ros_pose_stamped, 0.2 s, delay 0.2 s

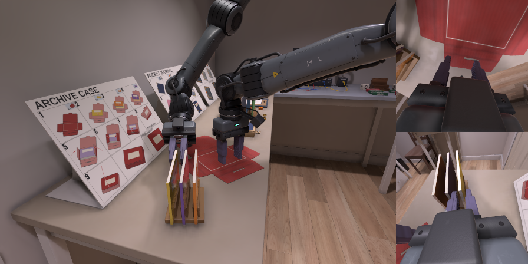R 401 117 90, 5 92 -39, 100 -5 0, 19. L 250 51 55, 0 0 -100, -87 -50 0, 50. Base. Camera 351 627 365, -1 -93 -37, -100 3 -4
right_pose: {position: {x: 0.4015, y: 0.1170, z: 0.0901}, orientation: {x: -0.606, y: -0.573, z: -0.399, w: 0.382}}
right_gripper: {position: 0.0186}
left_pose: {position: {x: 0.2497, y: 0.0512, z: 0.0550}, orientation: {x: -0.866, y: 0.501, z: 0.000, w: 0.001}}
left_gripper: {position: 0.0496}
base: {forward: 0.0000, left: 0.0000, turn_left: 0.000}

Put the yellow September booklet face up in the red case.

right_pose: {position: {x: 0.4022, y: 0.1263, z: 0.0854}, orientation: {x: -0.605, y: -0.575, z: -0.400, w: 0.379}}
right_gripper: {position: 0.0106}
left_pose: {position: {x: 0.2493, y: 0.0508, z: 0.0549}, orientation: {x: -0.866, y: 0.501, z: 0.000, w: 0.001}}
base: {forward: 0.0001, left: -0.0001, turn_left: 0.000}
